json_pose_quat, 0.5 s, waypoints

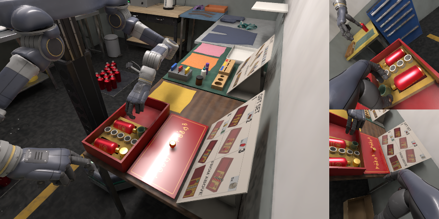R 426 -478 202, 0 0 -100, 65 76 0, 96, tips 15 -12 123, 23 105 124, 6 106 125, -10 40 66, -21 39 60. L 380 -117 118, -1 -9 -100, 0 100 -9, 36, tips 15 -22 124, 24 -72 125, 6 -72 125, -10 -40 66, -21 -39 59. Base. Camera 759 -550 631, -35 66 -66, 88 47 0
{"right": {"position": [0.426, -0.478, 0.202], "rotation": [0.000, -0.344, -0.939, -0.002], "gripper": 0.096, "thumb": [0.015, -0.012, 0.123], "index": [0.023, 0.105, 0.124], "middle": [0.006, 0.106, 0.125], "ring": [-0.010, 0.040, 0.066], "little": [-0.021, 0.039, 0.060]}, "left": {"position": [0.380, -0.117, 0.118], "rotation": [0.005, -0.001, -0.999, 0.046], "gripper": 0.036, "thumb": [0.015, -0.022, 0.124], "index": [0.024, -0.072, 0.125], "middle": [0.006, -0.072, 0.125], "ring": [-0.010, -0.040, 0.066], "little": [-0.021, -0.039, 0.059]}, "base": [0.000, 0.000, 0.000]}

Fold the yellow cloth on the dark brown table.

{"right": {"position": [0.419, -0.358, 0.180], "rotation": [0.001, -0.398, -0.917, -0.001], "gripper": 0.060, "thumb": [0.015, 0.009, 0.124], "index": [0.024, 0.083, 0.125], "middle": [0.006, 0.085, 0.125], "ring": [-0.010, 0.040, 0.067], "little": [-0.021, 0.040, 0.060]}, "left": {"position": [0.386, 0.008, 0.111], "rotation": [0.002, 0.177, -0.984, 0.034], "gripper": 0.057, "thumb": [0.015, -0.010, 0.124], "index": [0.024, -0.082, 0.125], "middle": [0.006, -0.082, 0.125]}}
